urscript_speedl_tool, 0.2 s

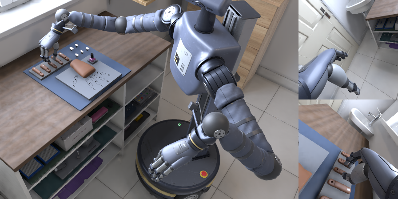R -421 965 1157, -6 99 -9, -59 -11 -80, 21, tips 15 29 125, 24 65 125, 7 65 125, -10 40 66, -21 39 60. L 131 800 472, 0 100 0, 95 0 31, 96, tips 15 12 123, 21 -106 124, 4 -106 125, -13 -107 122, -28 -104 102. Base. Camera 1032, 6 73 69, 100 -8 0

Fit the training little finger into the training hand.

speedl(in_tool([-0.001, -0.007, 0.081, 0.00, 0.00, 0.00]), a=5) # right
rq_move(200) # right
set_thumb([0.000, 0.000, 0.000]) # right
set_index([0.000, 0.000, 0.000]) # right
set_middle([0.000, 0.000, 0.000]) # right
set_ring([0.000, 0.000, 0.000]) # right
set_little([0.000, 0.000, 0.000]) # right
speedl(in_tool([0.000, 0.000, 0.000, 0.00, 0.00, 0.00]), a=5) # left
rq_move(0) # left
set_thumb([0.000, 0.000, 0.000]) # left
set_index([0.000, 0.000, 0.000]) # left
set_middle([0.000, 0.000, 0.000]) # left
set_ring([0.000, 0.000, 0.000]) # left
set_little([0.000, 0.000, 0.000]) # left
set_base([0.000, 0.000, 0.00])
